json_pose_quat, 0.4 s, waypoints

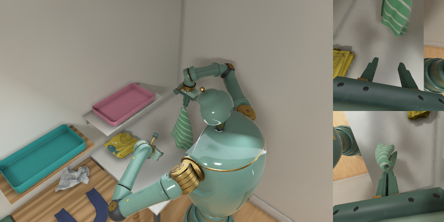R 374 -170 1168, 9 0 -100, 100 0 9, 3. L 367 75 986, 15 -65 -74, -98 -1 -19, 50. Base. Camera -258 732 2106, 48 -56 -67, -75 -66 1
{"right": {"position": [0.374, -0.170, 1.168], "rotation": [0.032, 0.707, 0.706, 0.029], "gripper": 0.003}, "left": {"position": [0.367, 0.075, 0.986], "rotation": [0.179, 0.638, -0.682, 0.309], "gripper": 0.050}, "base": [0.000, 0.000, 0.000]}

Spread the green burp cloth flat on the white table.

{"right": {"gripper": 0.000}}
